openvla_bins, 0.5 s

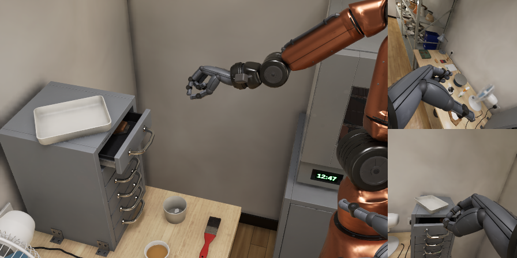R -7 -87 1048, -69 69 23, -60 -72 36, 0, tips 14 32 101, 15 45 101, 5 37 61, -9 34 54. L 178 137 538, -72 -8 69, 52 -71 46, 81, tips 13 10 103, 18 -89 104, 3 -89 105, -11 -90 102. Camera 817, -1 -78 -63

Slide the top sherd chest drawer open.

108 147 152 191 125 90 56 128 123 129 127 134 129 128 128 128 128 128 128 128 128 128 128 128 128 255 128 128 128 128 128 128 128 128 128 128 128 128
